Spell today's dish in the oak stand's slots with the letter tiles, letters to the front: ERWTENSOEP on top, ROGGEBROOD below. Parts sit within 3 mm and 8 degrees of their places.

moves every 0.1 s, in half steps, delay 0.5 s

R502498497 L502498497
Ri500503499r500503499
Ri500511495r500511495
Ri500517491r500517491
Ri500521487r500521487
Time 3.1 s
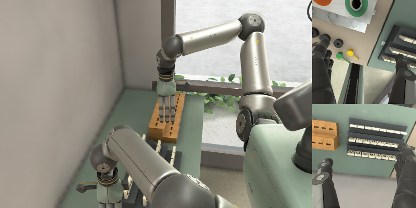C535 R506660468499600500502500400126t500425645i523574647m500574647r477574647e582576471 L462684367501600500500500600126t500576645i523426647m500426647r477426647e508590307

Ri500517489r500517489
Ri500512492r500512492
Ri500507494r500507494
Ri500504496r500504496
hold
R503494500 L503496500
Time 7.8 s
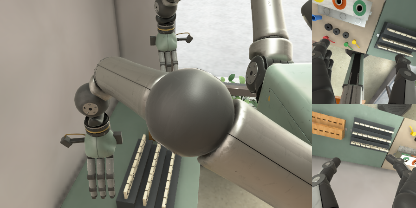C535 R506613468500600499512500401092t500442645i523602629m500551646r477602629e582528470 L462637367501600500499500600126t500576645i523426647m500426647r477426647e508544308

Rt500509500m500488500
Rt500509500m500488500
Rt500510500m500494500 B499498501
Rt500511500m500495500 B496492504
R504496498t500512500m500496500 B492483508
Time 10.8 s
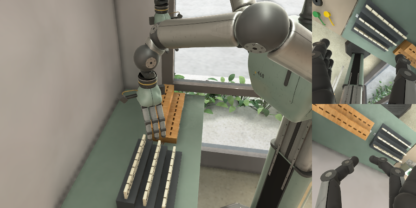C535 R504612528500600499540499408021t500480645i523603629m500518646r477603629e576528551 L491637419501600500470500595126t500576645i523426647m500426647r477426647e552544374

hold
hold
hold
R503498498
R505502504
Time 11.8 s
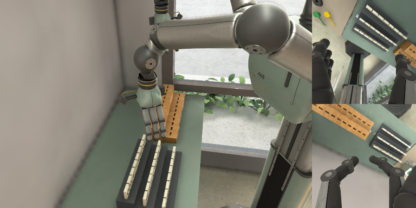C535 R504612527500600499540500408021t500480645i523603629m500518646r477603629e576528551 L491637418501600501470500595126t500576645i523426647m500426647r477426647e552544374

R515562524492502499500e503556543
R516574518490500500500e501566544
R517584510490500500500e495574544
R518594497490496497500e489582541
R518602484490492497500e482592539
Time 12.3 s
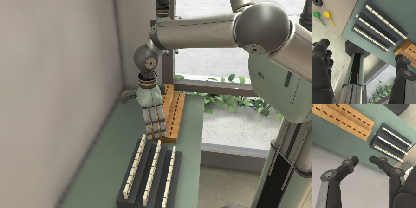C535 R505619532499600495537496407021t500480645i523603629m500518646r477603629e578534557 L491637419501600501470500595126t500576645i523426647m500426647r477426647e552544375

R516604468490490497500e474596532
R517606450490486497500e465598524
R517602437493480498500e458594514
R518598424493474498500e447594503
R516590415496470498500e437590493
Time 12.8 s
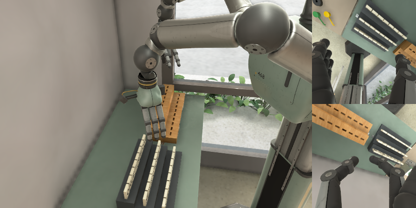C535 R509641536500599485537486408021t500480645i523603629m500518646r477603629e578553569 L491637419501600501470500595126t500576645i523426647m500426647r477426647e552544375

R517580410498468501500
R517572407500464503500e430574477
R515560411502462503500e427566470
R514550419505462506500e425548461
R512542426507460510500e423530455
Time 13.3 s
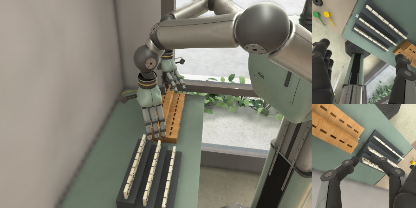C535 R512667524505597478549478416021t500480645i523603629m500518646r477603629e568579575 L491637418501600501470500595126t500576645i523426647m500426647r477426647e552544375

R510534437510462510500e428518454
R509526448510464510500e435512454
R507520457510466510500e443510455
R504514469510470510500e451502459
R503512478510474510500e457494463
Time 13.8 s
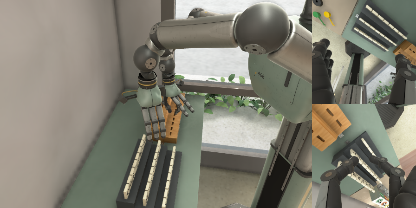C535 R516689498511598481576480438021t500480645i523603629m500518646r477603629e550597567 L491637418501600501470500595126t500576645i523426647m500426647r477426647e552544375

R500508483509478508500e463496465
R499502486506482508500e474496472
R500500490505486506500e481494482
R501500494502492503500e489496488
R502500499501496502500
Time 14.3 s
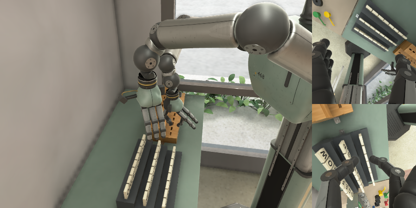C535 R517696485506600493594492466021t500480645i523603629m500518646r477603629e533600555 L491637418501600501470500595126t500576645i523426647m500426647r477426647e552544375

hold
hold
hold
R503500498
R503508498
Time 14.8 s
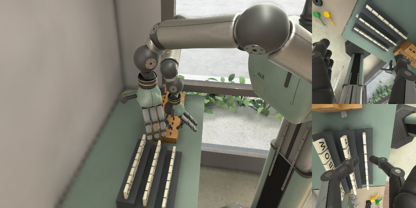C535 R516698482500600499598500480021t500480645i523603629m500518646r477603629e526599549 L491637418501600501470500595126t500576645i523426647m500426647r477426647e552544375

R503520498
R503538498
R504556499
R504572499
R503578500
R504576499
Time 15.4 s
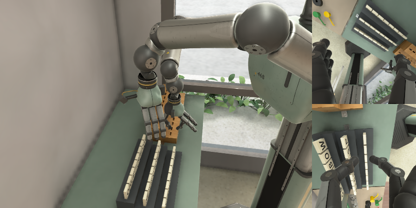C535 R516699482500600500598500481021t500480645i523603629m500518646r477603629e526599549 L491637418501600501470500595126t500576645i523426647m500426647r477426647e552544375

R504564499e493526480
R503544498
R502526499
R503512500
hold
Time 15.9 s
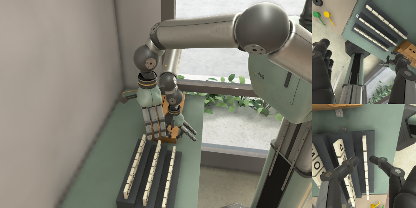C535 R516713482500600500598500481021t500480645i523603629m500518646r477603629e525607545 L491637418501600501470500595126t500576645i523426647m500426647r477426647e552544375

hold
hold
R503516498500502500500 L509498488
R505536496t500503499m500499500 L518498477
R503546498t500506499m500496500 L527498460
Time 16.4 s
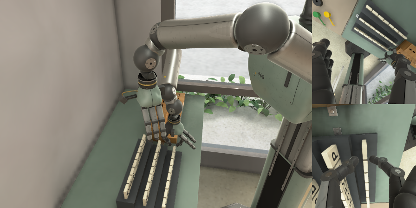C535 R516727482500600500598500481021t500480645i523603629m500518646r477603629e524612542 L491637418501600501470500595126t500576645i523426647m500426647r477426647e552544375

R503546498t500506500 L537498442
R503532498m500496500 L547498429
R504516499t500504500m500496500 L552498423
Rt500505500m500496500 L553500420
Rt500503500m500495500 L553500420
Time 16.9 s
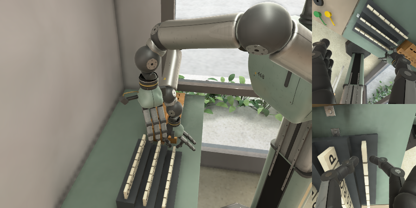C535 R516730482500600499598500480021t500480645i523603629m500518646r477603629e524614541 L492637417501600501470500595126t500576645i523426647m500426647r477426647e553543372

Rt500504498i500499501m500493497r500499501 L553498420
R500496500t500509496i500494505m500484493r500494505 L553498420
R500484500t500514493m500478489 L553500417
R502466499i500494505r500494505 L553500420e551494441
R503442498t500515493i500494505m500479490r500494505 L549498428
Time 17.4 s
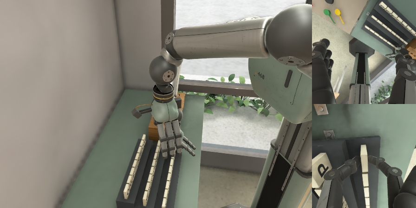C535 R516739482500600500598500480010t500487645i523603629m500514647r477603629e524618539 L504637398500600501470499595126t500576645i523426647m500426647r477426647e560539352

R503422500i500494505r500494505 L543498440
R498412507i500493505r500493505 L530498457
R491412514t500514494i500493504r500493504 L520500473
R481426537e517454532 L509500486
R469444561i500494503r500494503e529456541
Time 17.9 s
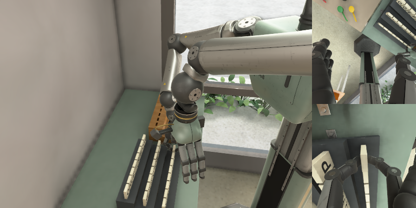C535 R516735482500600499598500480006t500488644i523597633m500512646r477597633e524616540 L517637376500600501470499595126t500576645i523426647m500426647r477426647e574537332

R459462581i500493504r500493504
R454476592
R452484596i500494503r500494503
R452488596
R455492587502498499500
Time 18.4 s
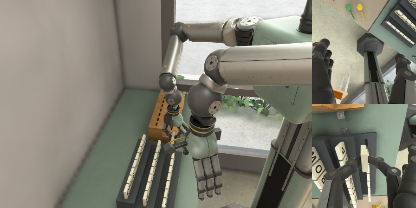C535 R515715484500600499598500480006t500488644i523588640m500512646r477588640e528605549 L524637366500600501470499595126t500576645i523426647m500426647r477426647e582538324

R461498572
R473506550
R489514528501500502500
R498510511
L504498499
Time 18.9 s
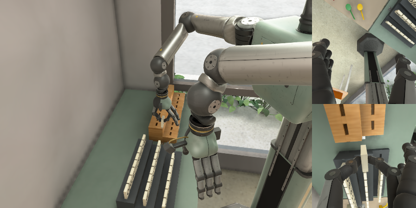C535 R501707511500600499598500480006t500488644i523580644m500512646r477580644e540598561 L524637366500600501470500595126t500576645i523426647m500426647r477426647e582538325

R502496499
hold
hold
hold
L505498496
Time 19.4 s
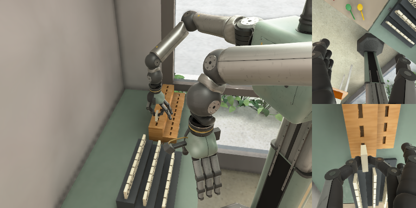C535 R494709523500600500598500481006t500488644i523579645m500512646r477579645e542598563 L524637366501600501470500595126t500576645i523426647m500426647r477426647e582538324

hold
hold
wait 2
R502510499
R500520497500500497500
R502520496
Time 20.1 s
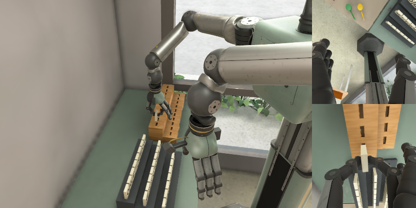C535 R494709523500600500598500481006t500488644i523579645m500512646r477579645e542598563 L524637366501600501470500595126t500576645i523426647m500426647r477426647e582538324

R502516496
R502512499
R503510500
R504512499
R503512498
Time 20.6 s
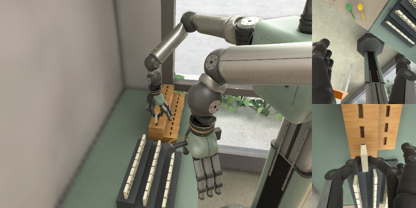C535 R494712523501600500598499481006t500488644i523579645m500512646r477579645e541599562 L524637366500600501470500595126t500576645i523426647m500426647r477426647e582538324

R502510499
R502508499e490496493
Re495498496
hold
hold
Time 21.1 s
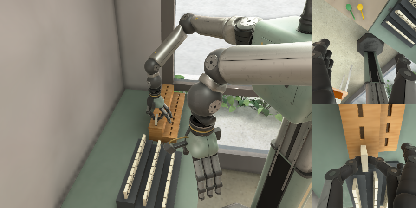C535 R494717523501600500598499481006t500488644i523579645m500512646r477579645e540600561 L524637366500600501470500595126t500576645i523426647m500426647r477426647e582538324

hold
Rt500507497m500489495
Rt500499500m500499500
Rm500501500
R503498500t500499500
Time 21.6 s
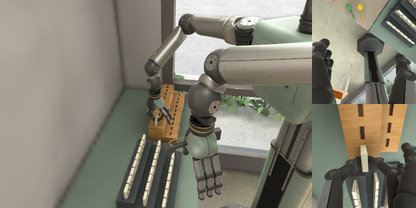C535 R494718523501600500598499481006t500488644i523579645m500512646r477579645e539601560 L524637366501600501470500595126t500576645i523426647m500426647r477426647e582538324

Rt500499500m500501500
R502498499t500499500
Rt500494500i500502499m500504500r500502499
R502496499t500493500i500512493m500505500r500512493
R503484498i500514492m500504500r500514492
R503470498t500497500i500514492m500502500r500514492
R502450496i500512492r500512492
R501438492i500510492r500510492
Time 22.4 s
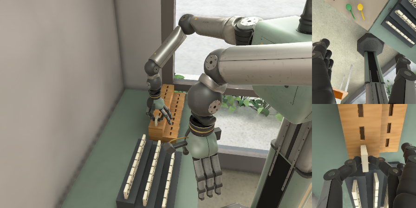C535 R494718523501600500598499481011t500486645i523579645m500515647r477579645e539601560 L524637366501600501470500595126t500576645i523426647m500426647r477426647e582538324

R500442477
R499458456
R497480430500500500500
R495500411i500501499r500501499e447508457
R497516402i500501499r500501499e438514444
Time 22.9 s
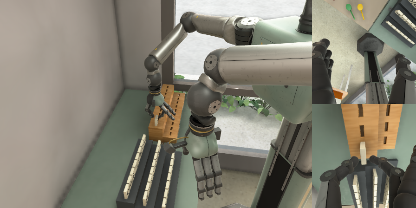C535 R494712522501600500598499481021t500480645i523595635m500519647r477595635e541599562 L524637366501600501470500595126t500576645i523426647m500426647r477426647e582538324

R497524397e436520435
R498526401500500503500e441524432
R497526400e443520428
R498526401e447524423
R497526400
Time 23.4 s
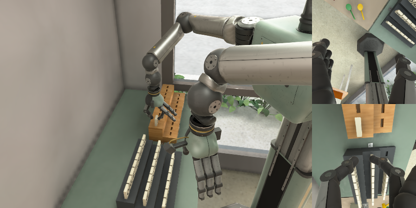C535 R493704506501600500598499481021t500480645i523602630m500519647r477602630e535598557 L524637366501600501470500595126t500576645i523426647m500426647r477426647e582538324

R497528400501502502500
R498528401
R498528411
R499530426
R498526454
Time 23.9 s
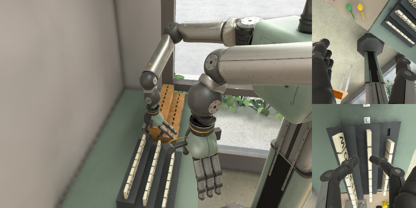C535 R492712478501600500598499481021t500480645i523602629m500519647r477602629e519603539 L524637366500600501470500595126t500576645i523426647m500426647r477426647e582538324

R500520477
R502510493
R503502500
hold
hold
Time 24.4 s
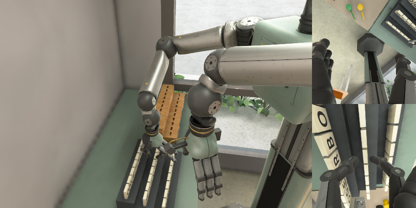C535 R490720455501600501598500480021t500480645i523602629m500519647r477602629e511612517 L524637365501600501470500595126t500576645i523426647m500426647r477426647e582538324

hold
hold
R501498502
R500500503
hold
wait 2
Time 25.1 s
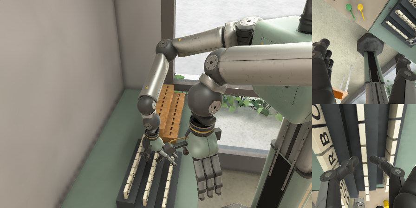C535 R490723453500600500598500480021t500480645i523602629m500519647r477602629e510614513 L524637365500600501470499595126t500576645i523426647m500426647r477426647e582538324

R504512499
R506526501t500501500m500498500
R506532501t500504500m500495500
R502530499
R503522500t500504500m500495500
R501512502t500504500m500495500
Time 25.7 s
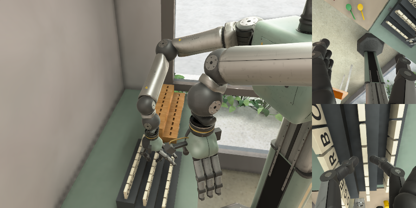C535 R490723453500600500598500480021t500480645i523602629m500519647r477602629e510614513 L524637365501600501470500595126t500576645i523426647m500426647r477426647e582538324

R503504500t500504500m500495500
Rt500504500m500495500
Rt500502499i500500501m500495498r500500501
R501496502t500507497i500496503m500487494r500496503
R500486500t500513494i500494505m500479489r500494505
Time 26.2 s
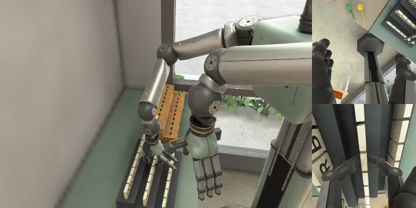C535 R490731453500600500598500480013t500483645i523602629m500514647r477602629e511618511 L524637365500600501470500595126t500576645i523426647m500426647r477426647e582538324

R502468499t500514494i500491507m500479489r500491507
R502442499t500515493i500494505m500479489r500494505
R501418502t500514494i500496503r500496503e490454517
R502406503e491444522
R504406512
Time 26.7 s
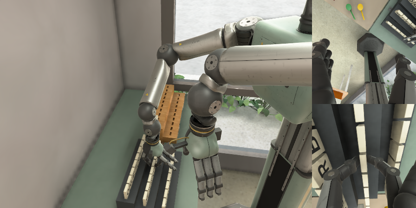C535 R491731453500600500598500480009t500485645i523603629m500511647r477603629e511618511 L524637365500600501470499595126t500576645i523426647m500426647r477426647e582538324

R505416534
R505432559
R507450585
R510464600i500499501r500499501
R512476609
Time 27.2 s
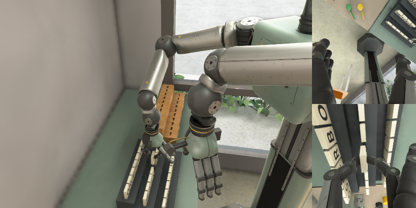C535 R490714454500600500598500480006t500486644i523590639m500510646r477590639e510609516 L524637365501600501470500595126t500576645i523426647m500426647r477426647e582538324

R511480607
R511480607
R510482606
R511482604
R511480607
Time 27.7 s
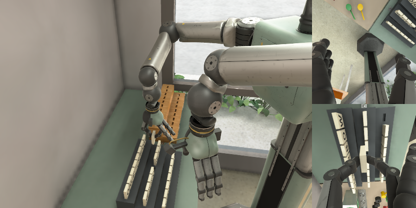C535 R492698471500600500598500480006t500486644i523590639m500510646r477590639e516599535 L524637365501600501470499595126t500576645i523426647m500426647r477426647e582538324

R512482606
R511486604
R510498600
R510512590
R508534564
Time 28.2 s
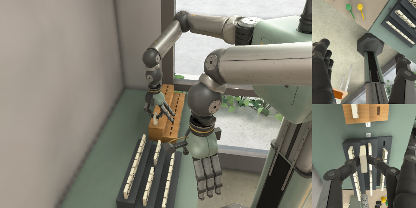C535 R494693501500600500598500480006t500486644i523588641m500510646r477588641e534595557 L524637366501600501470500595126t500576645i523426647m500426647r477426647e582538324

R505554536500500500500
R505572516
R502574503
R503558500
R504538499e479506488
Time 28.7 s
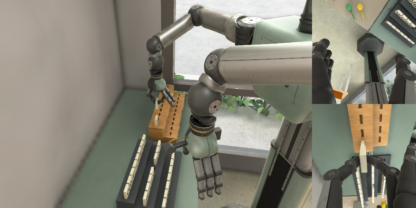C535 R496691527500600500598500480006t500486644i523588641m500510646r477588641e551593569 L524637366500600501470500595126t500576645i523426647m500426647r477426647e582538324

R504518499
hold
hold
hold
hold
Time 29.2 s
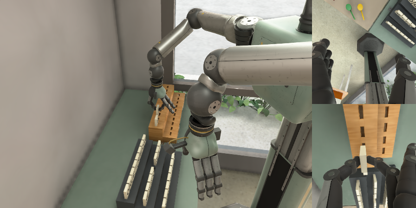C535 R496709535500600500598500480006t500487644i523588641m500510646r477588641e549596567 L524637366501600501470500595126t500576645i523426647m500426647r477426647e582538324

hold
R502498496
hold
R503496498
hold
hold
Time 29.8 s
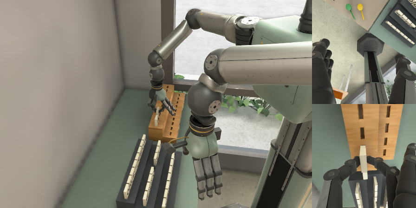C535 R496712535500600500598500480006t500487644i523588641m500510646r477588641e548596566 L524637366501600501470500595126t500576645i523426647m500426647r477426647e582538324

hold
R503506498
R503512498
R503514498
R502512499
R502512499
R502512499
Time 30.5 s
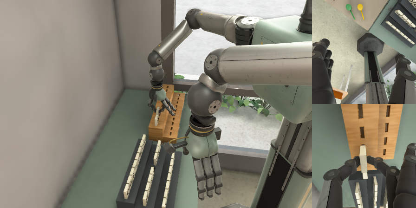C535 R496712534500600500598500480006t500487644i523588641m500510646r477588641e548596566 L524637366501600501470500595126t500576645i523426647m500426647r477426647e582538324

R503510498
R503508498
hold
hold
Rt500510496m500484493
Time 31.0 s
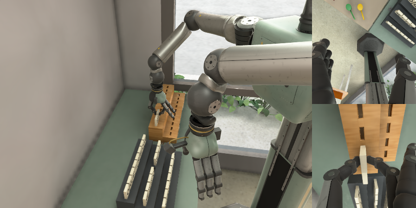C535 R496716534500600500598500480006t500487644i523588641m500510646r477588641e546598565 L524637366501600501470500595126t500576645i523426647m500426647r477426647e582538324

Rt500504499i500501500m500494498r500501500
Rt500499500m500501500
hold
Rt500499500
Rt500499500i500499501m500500499r500499501
Rt500497500i500498502m500502500r500498502
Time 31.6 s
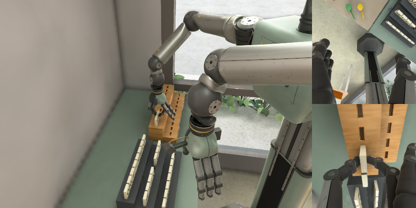C535 R496718534500600500598500480006t500486644i523588641m500510646r477588641e545598565 L524637366500600501470500595126t500576645i523426647m500426647r477426647e582538324

Rt500494500i500504497m500506500r500504497
Rt500494500i500509494m500506500r500509494
Rt500497500
Ri500510492m500502500r500510492
Ri500508493r500508493
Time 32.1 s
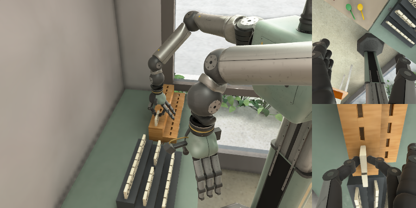C535 R496718534500600500598500480010t500485645i523588640m500512646r477588640e545598565 L524637366501600501470500595126t500576645i523426647m500426647r477426647e582538324

hold
hold
hold
R502496499i500501499r500501499
R502494499
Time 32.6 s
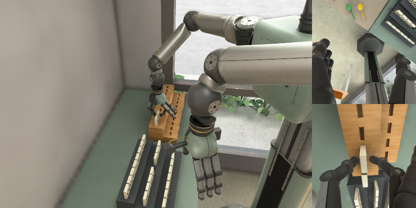C535 R496718534500600500598500480021t500479645i523597634m500518646r477597634e545598565 L524637366501600501470500595126t500576645i523426647m500426647r477426647e582538324

R503484500
R503470498
R502450496
R500438493
R493442478
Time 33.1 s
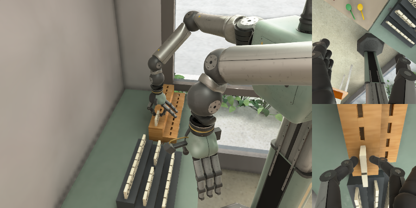C535 R496718534500600500598500480021t500479645i523602629m500518646r477602629e545598565 L524637366501600501470500595126t500576645i523426647m500426647r477426647e582538324

R484458459
R472476436
R467498420
R463512411
R463522408e423516435
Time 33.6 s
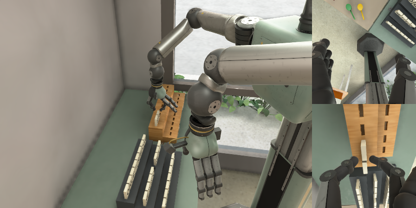C535 R496707533499600500598501480021t500479645i523602629m500518646r477602629e549596567 L524637366501600501470500595126t500576645i523426647m500426647r477426647e582538324

R463526408
R464524409
R470526420
R475526434
R483524455
